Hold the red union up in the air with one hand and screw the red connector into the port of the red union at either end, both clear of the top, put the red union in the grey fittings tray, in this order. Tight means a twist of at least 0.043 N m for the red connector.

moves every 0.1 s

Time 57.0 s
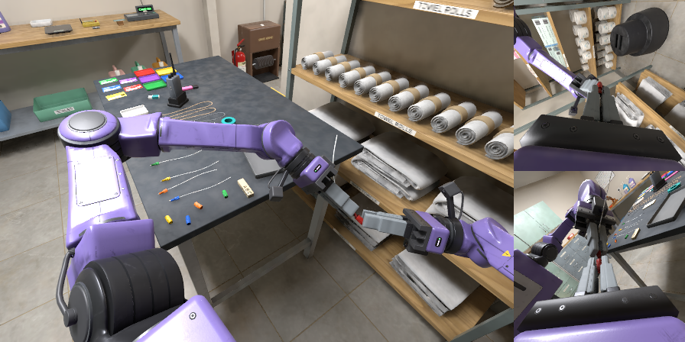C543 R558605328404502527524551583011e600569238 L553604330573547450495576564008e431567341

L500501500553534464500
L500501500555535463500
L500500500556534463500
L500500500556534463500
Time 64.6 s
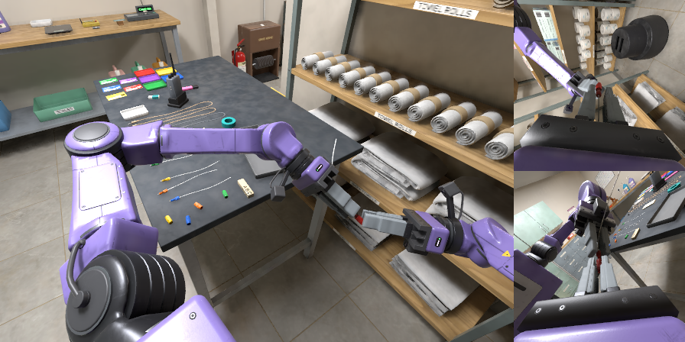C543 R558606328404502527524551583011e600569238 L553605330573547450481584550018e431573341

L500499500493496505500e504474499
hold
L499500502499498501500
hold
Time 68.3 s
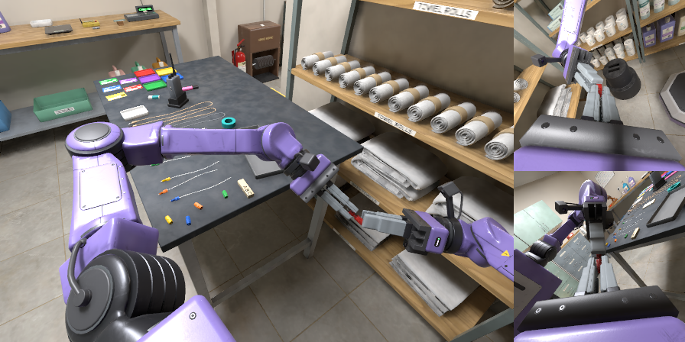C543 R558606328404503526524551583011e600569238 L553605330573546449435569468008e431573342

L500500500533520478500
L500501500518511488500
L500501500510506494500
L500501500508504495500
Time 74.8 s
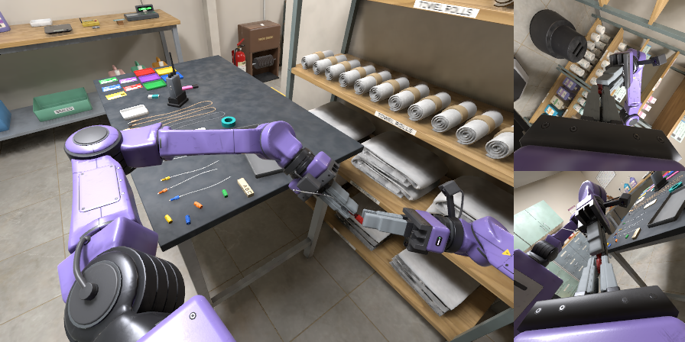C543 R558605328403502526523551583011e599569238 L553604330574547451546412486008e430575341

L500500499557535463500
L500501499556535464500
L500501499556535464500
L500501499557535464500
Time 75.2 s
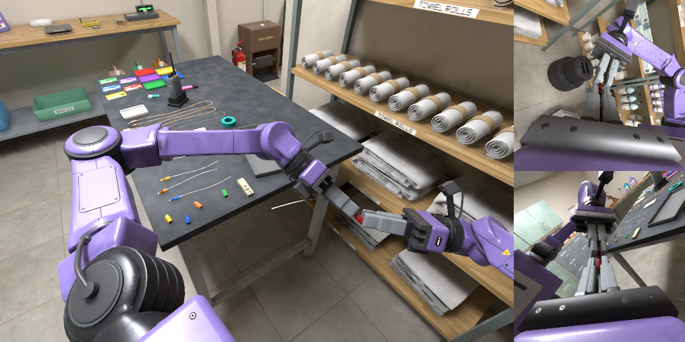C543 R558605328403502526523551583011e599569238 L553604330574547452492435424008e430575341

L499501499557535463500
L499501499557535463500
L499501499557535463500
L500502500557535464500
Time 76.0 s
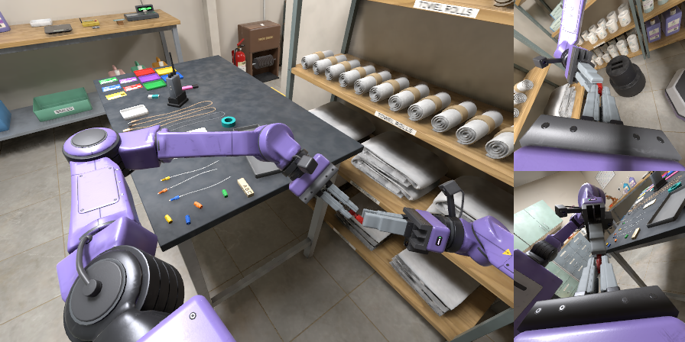C543 R558605328403502526524550583011e600568238 L553604330575545453438573470008e429576341

L500501499555534465500
L500501499540525474500
L500501499523514486500
L500500500
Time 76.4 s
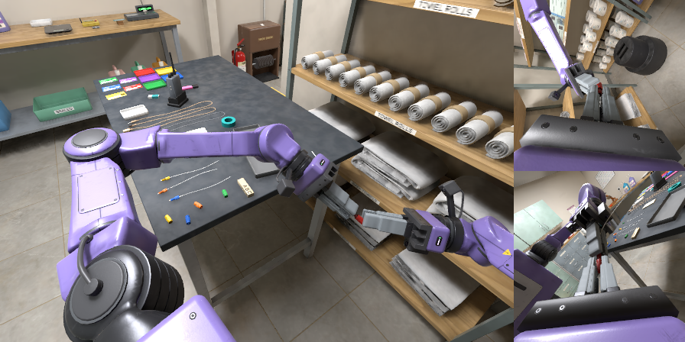C543 R558605328404502526524551583011e599569238 L553604330575545452460589521008e429576341

hold
hold
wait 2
L500500500502502499500
L500501500504503497500
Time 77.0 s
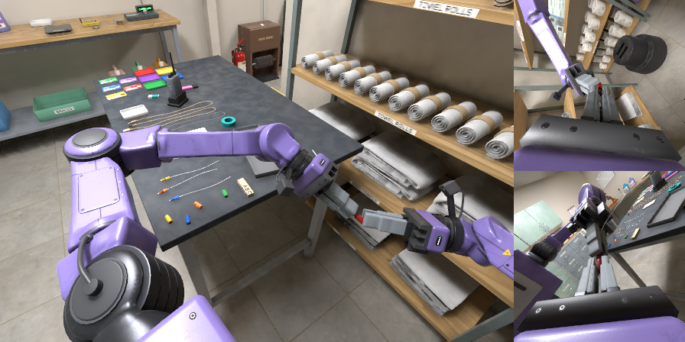C543 R558605328404502526524551583011e600569238 L553604330575545452461589523008e430576341

L500501499504503497500
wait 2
L500500500
hold
L500500500501501500500
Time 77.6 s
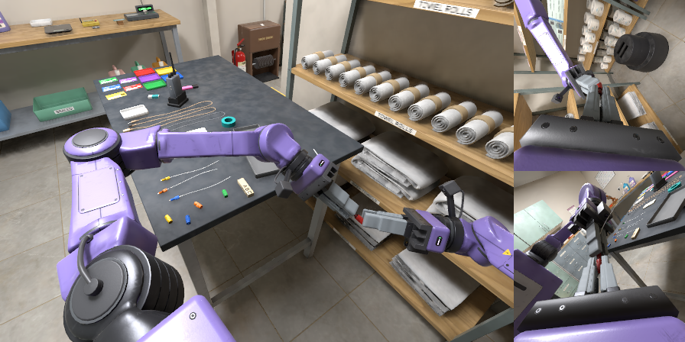C543 R558605328404502526524551583011e600569238 L553604330575545452463589526008e430576341

L500500500503502499500
L500500499505503498500
hold
hold
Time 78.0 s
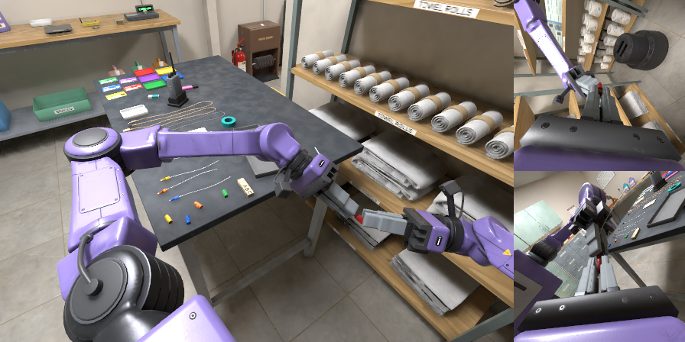C543 R558605328404502526524550583011e600569238 L553604330575545452465589529008e430576341

L500501500501501499500
hold
hold
hold
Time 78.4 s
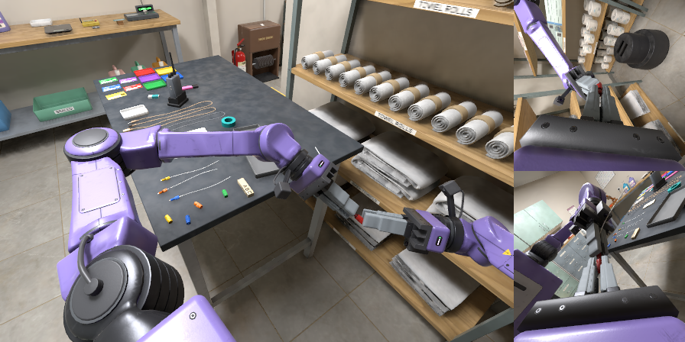C543 R558605328404502526524551583011e600569238 L553604330575545451467589531008e430576341

L500500500500500500510
hold
hold
hold
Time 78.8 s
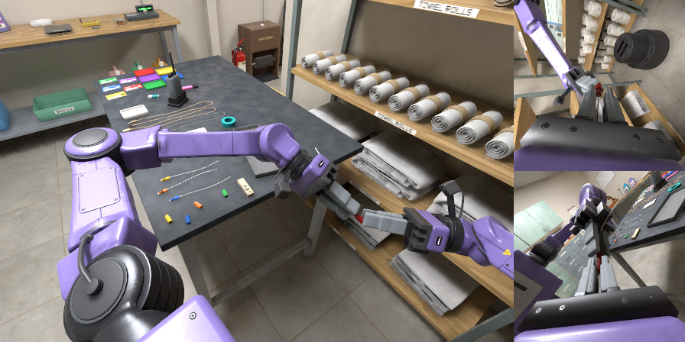C543 R558605328404502526524551583011e600569238 L553604330575545451467589531018e430576341

L500500499500498501500
L500500499498491502500
L500501498495482505500
L500501497494473506500
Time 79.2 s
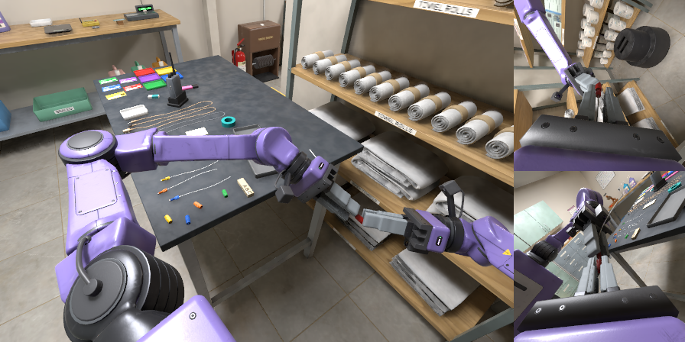C543 R558605328404502526523551583011e599569238 L553605330578546457462589526018e428576340

L499500496493469508500
L500499496494467508500
L500498496494468509500
L501498497495470510500
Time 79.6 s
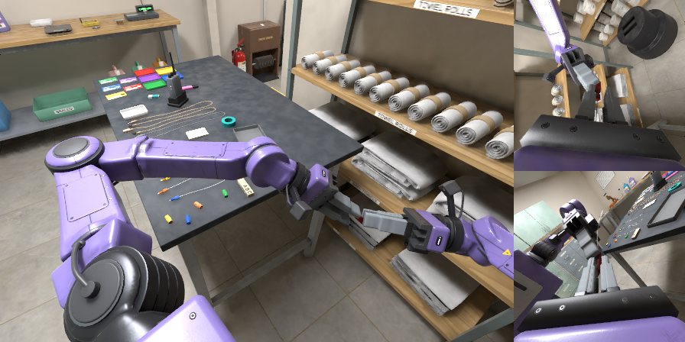C543 R558605328403502526523551583011e600569238 L553605328584552483448585504018e423578337

L501498498496474509500
L501498499498482506500
L501499500499491503490
hold
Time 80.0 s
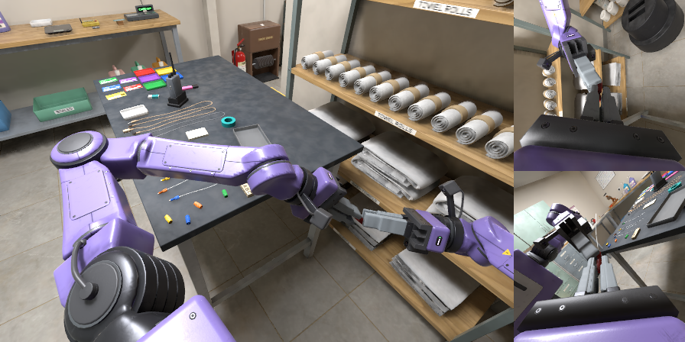C543 R558605328403502526524551583011e599569238 L554604328581558501442581487009e425576338

hold
L499500500500500500497
hold
hold
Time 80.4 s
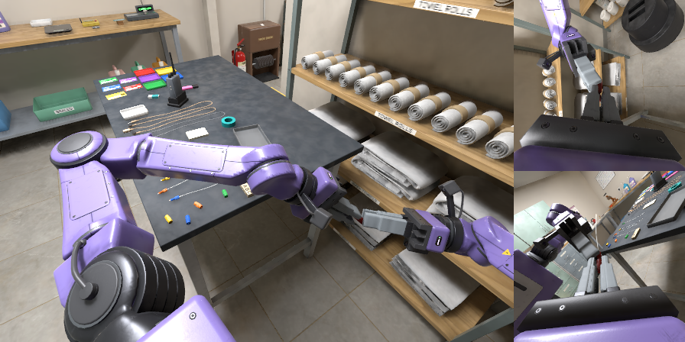C543 R558605328403502526523551583011e599569238 L553604328581558501442581487008e426576338

L500500500
hold
hold
R500500500500500500514
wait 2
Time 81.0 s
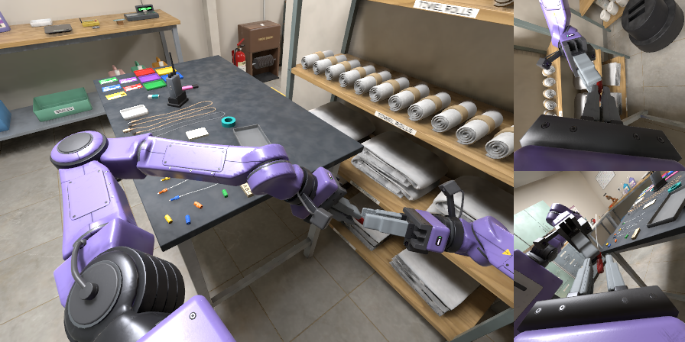C543 R558605328404502526524551583025e599569238 L553604328581558501442581487008e426576338

hold
R503500499 L497497502500499501500
R507500498 L492493506499497502500
R515499496 L485487516497493505500
R521499494 L477483527495489507500
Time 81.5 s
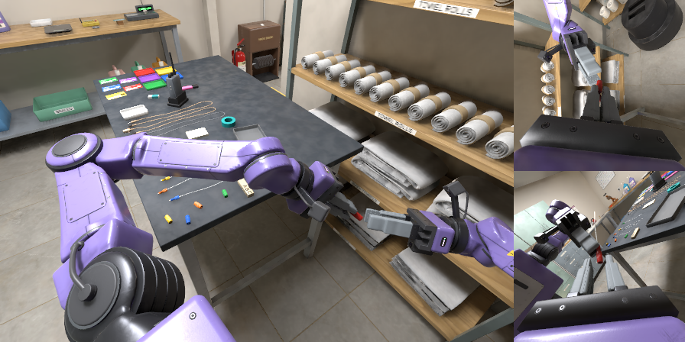C543 R561605327403502526523551583025e600569238 L550601331579561503441579483008e424577337

R526499493 L472483537493484510500
R527500492 L470485545492479511500
R525499493 L471490548491476512500
R523499494 L474494548492474512500
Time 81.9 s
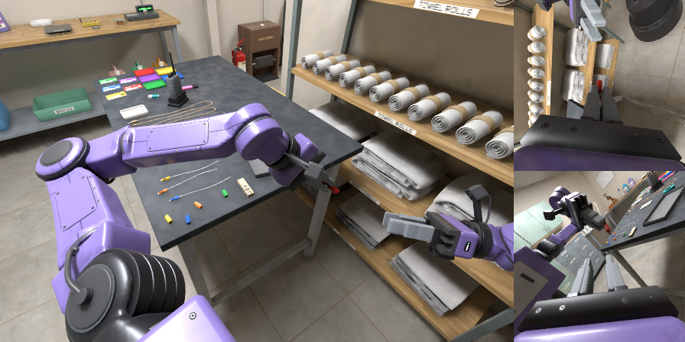C543 R570605325404502526524551583025e602571236 L541597345569571514438569462008e421578335

R519499495 L478497544492473511500
R515500496 L482499541493472510500
R511500497 L485501537493471509500
R506500498 L487501534494471508500
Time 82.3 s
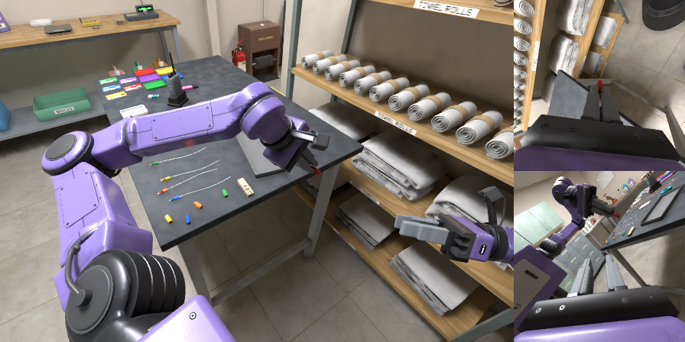C543 R575605324404502526524551583025e603573235 L534597359554580527447557438008e423576337

L488502531494471507500
L489502529495471505500
L490503527495471504500
L491503526496470503500e516494510
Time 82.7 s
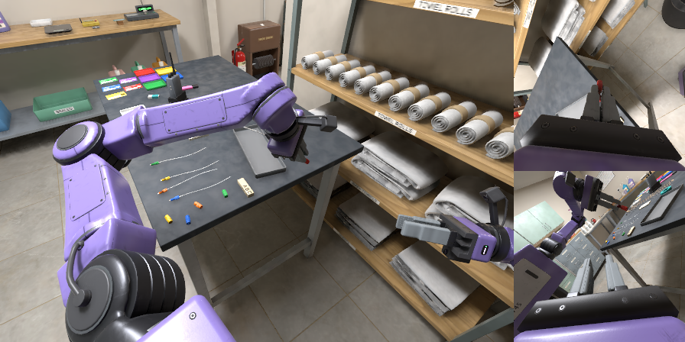C543 R575604323404502526524551583025e603573235 L531597368538585537468550420008e428572340

L492502525496470501500e516496509
L493502523496470500500
L492502522496471498500
L492502522497471498500
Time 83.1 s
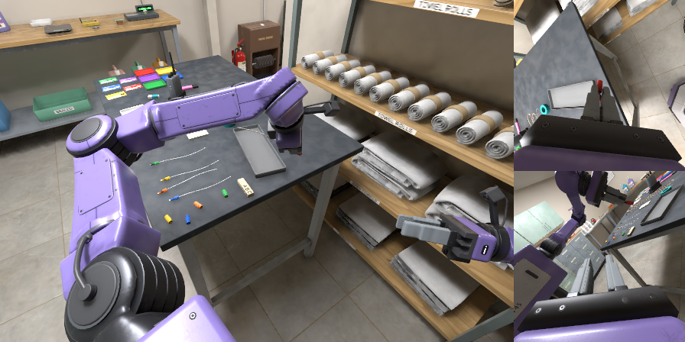C543 R575604323404502526524551583025e603573235 L528598376524587544497546411008e433571343

L492503521498471497500
L492502521499471496500
L492502520500471495500
L491503520501471494500
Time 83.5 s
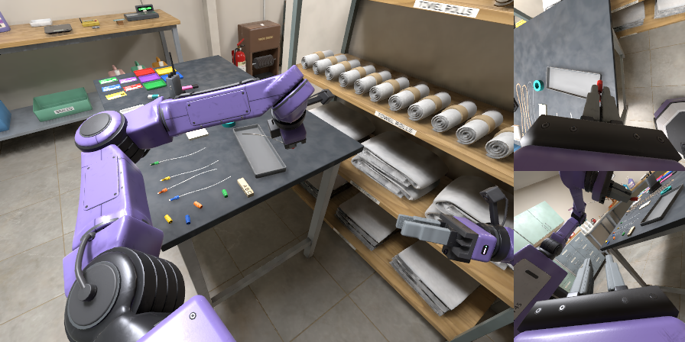C543 R575604323404502526524551583025e603573235 L525599383513587549530543415008e437569344

L491503520502471493500
L491503520503471492500
L490502521504472492500
L490503521506472491500
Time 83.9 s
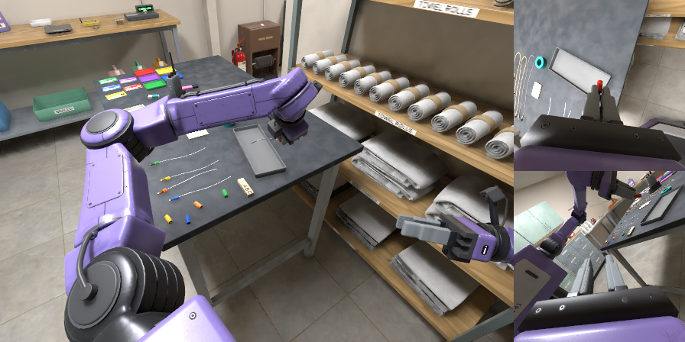C543 R575604323404502526524551583025e603573235 L522600390503584554560542432008e439569345

L489503522507473491500
L489503523509473491500
L488504524510474491500
L487505525511474491500
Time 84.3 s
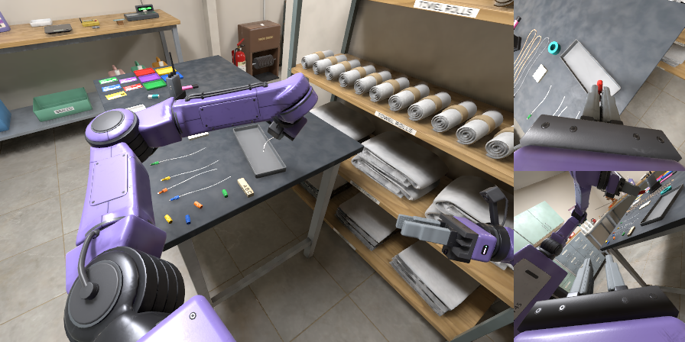C543 R575604324404502526524551583025e603573235 L518601398494578562582540458008e440569346

L486506527512475491500
L485506529513476490500
L484508532514476490500
L483510535515477490500
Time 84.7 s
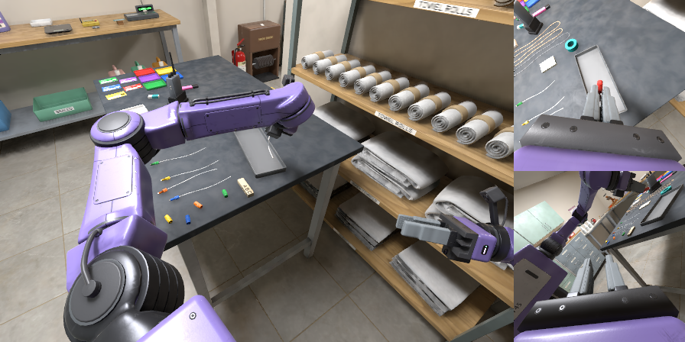C543 R575604324404502526524551583025e603573235 L513603408483570569594533489008e442570346

L481512540516478490500
L479515545517479489500e505512503
L477519551517480487500
L475525555517482486500
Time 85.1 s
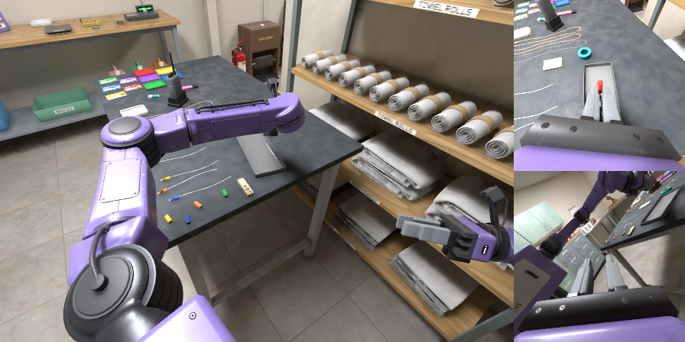C543 R575604324404502526524551583025e603573235 L506609423473559576596520519008e444573347

L476529555516485486500
L478533550515488487500
L483533539511492489500
L489530526
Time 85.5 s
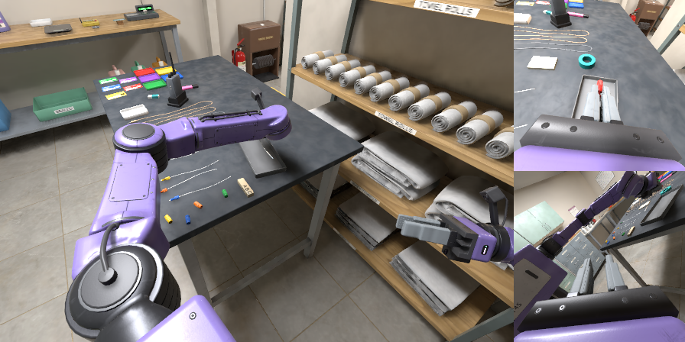C543 R575604323404502526524551583025e603573235 L499619439470551581594502534008e446578348

L495522514503499497500
L498512505
L499505501
hold
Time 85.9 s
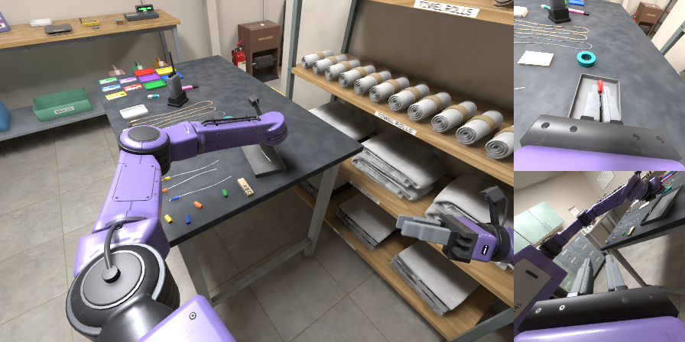C543 R575604323404502526524551583025e603573235 L498624442470550582594500534008e448579349

hold
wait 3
L501512503500501500500
L502523507
L502530507499501500500
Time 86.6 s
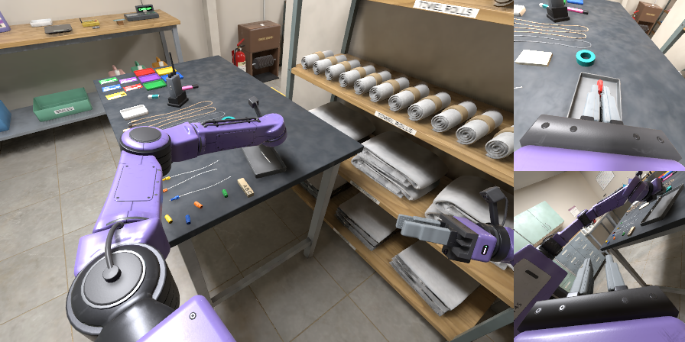C543 R575604324404502526524551583025e603573235 L498627443471550582594500534008e449580349

L502527506
L501519502
L500512500
L500506500
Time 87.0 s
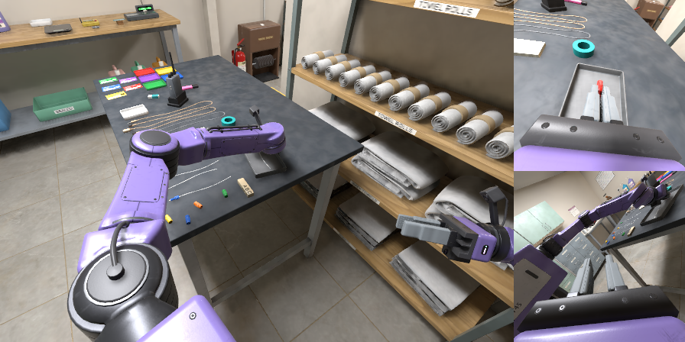C543 R575604323404502526524551583025e603573235 L499634444471550581594500533008e451582349

hold
L500501500
hold
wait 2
L500500500500500500516
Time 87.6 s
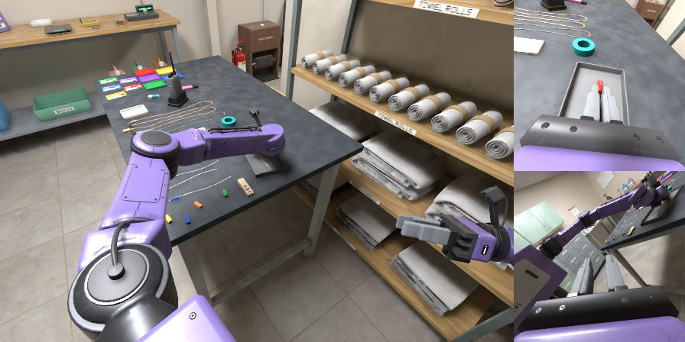C543 R575604324404502526524551583025e603573235 L498635444471550582594500533008e451583349

hold
hold
L500500500
L500498500
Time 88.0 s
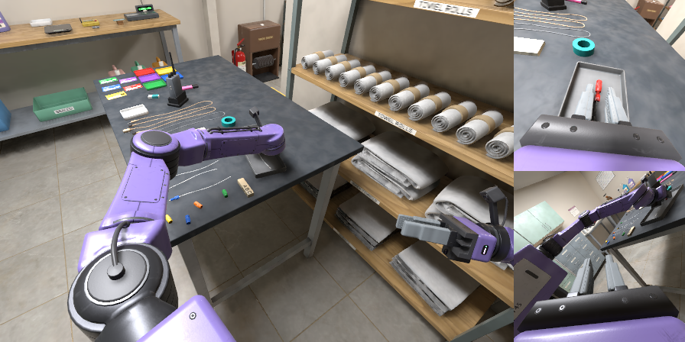C543 R575604323404502526524551583025e603573235 L498635444471550582594500533024e451583349

L500489499
L501476497
L503460490
L507449482500500500516
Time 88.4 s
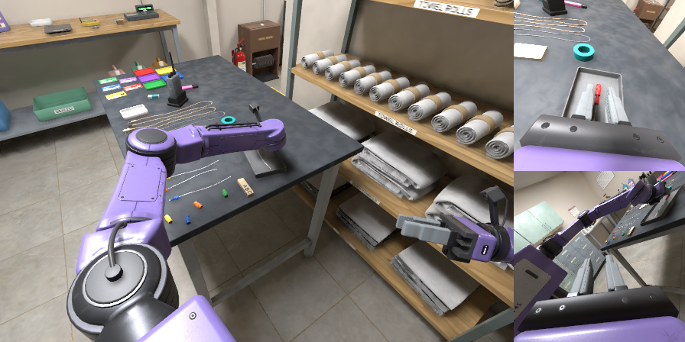C543 R575604323403502526524551583025e603573235 L499629443471550582594500533024e450581349

L509444473
L511446468
L510454470
L508463476e493495498
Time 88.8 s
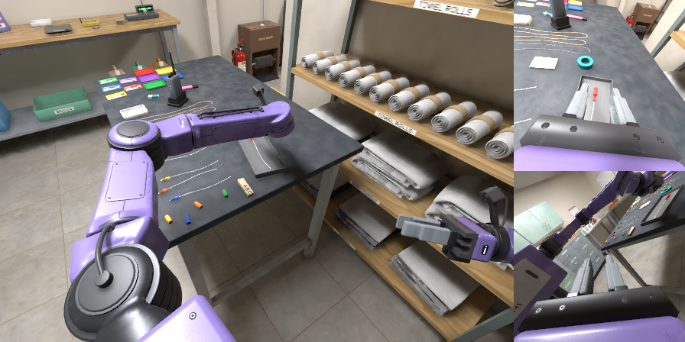C543 R575604324403502526523551583025e603573235 L502611434472550582594500533040e445575348

L505477486e498497499
hold
hold
hold
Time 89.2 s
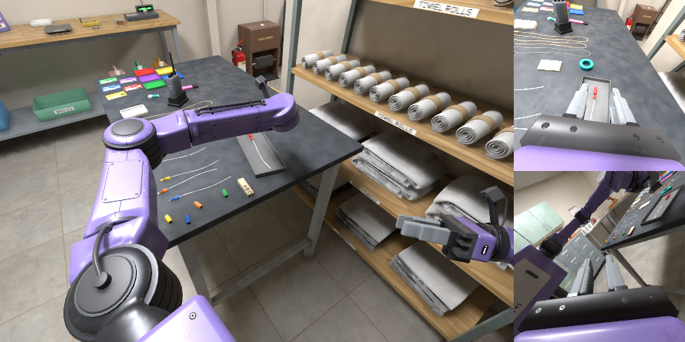C543 R575604324403502526523551583025e603573235 L503605430471550581594500533040e444575348

hold
hold
hold
hold
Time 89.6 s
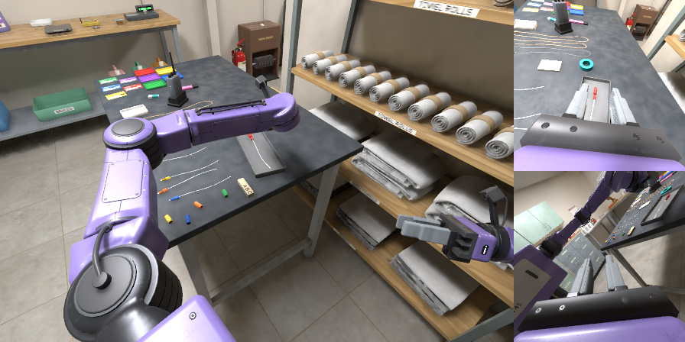C543 R575604324403502526524551583025e603573235 L503605430471550581594500533040e444575348

hold
hold
hold
hold
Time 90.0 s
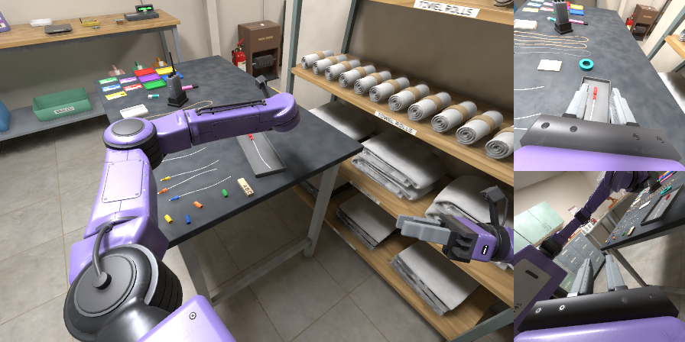C543 R575604323404502526524551583025e603573235 L503605430471550581594500533040e444575348

done
